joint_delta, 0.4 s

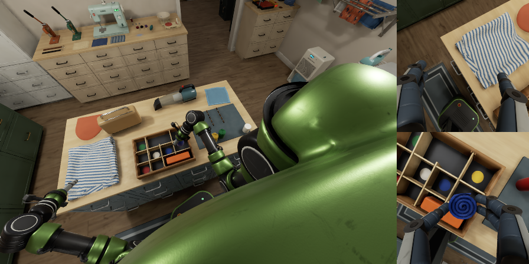R joints 5 -4 111 45 -104 70, 478 -161 159, 32 11 -94, 35 -94 1, 45, tips 0 -31 145, 12 31 147, -12 31 146. L joints 38 -6 124 40 -87 89, 467 433 245, 40 32 -86, 63 -77 1, 126, tips 0 75 145, 12 -74 147, -12 -74 147. Torso joints 818. Base. Head -34 60. Camera 89 -39 933, 41 -28 -87, -56 -83 0

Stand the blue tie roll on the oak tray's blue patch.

R391597356499470396485t500510498i500490498m500491498 L501499501501499499500 B500500500 E500500
